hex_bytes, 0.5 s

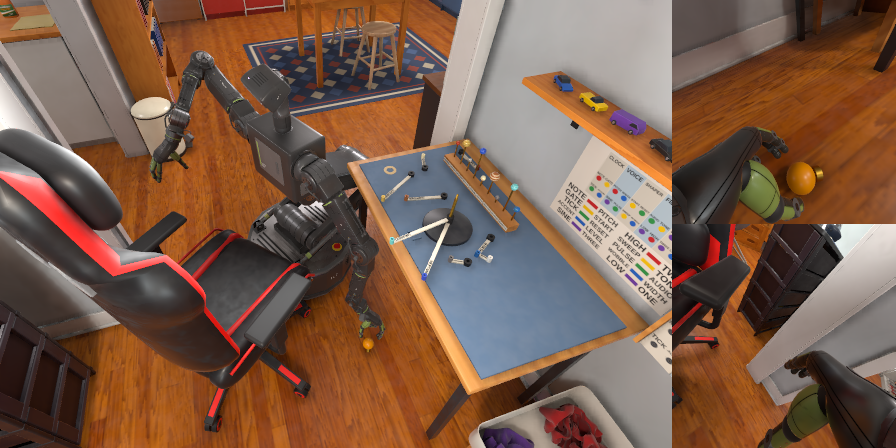R -660 937 1131, 0 100 0, -74 0 -67, 96, tips 15 -12 123, 21 106 124, 4 106 125, -13 107 122, -28 104 102. L 145 1540 725, -16 91 -39, -98 -20 -8, 64, tips 15 -7 124, 24 -86 125, 7 -86 125, -10 -40 66, -21 -39 59. Base. Camera 1604, 0 74 67, 100 1 0

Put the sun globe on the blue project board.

80080080080080080000080080080080080080080080080080080080080080080081F7FF8F1800800800563800800800800800800800800800800800800800800800800800800
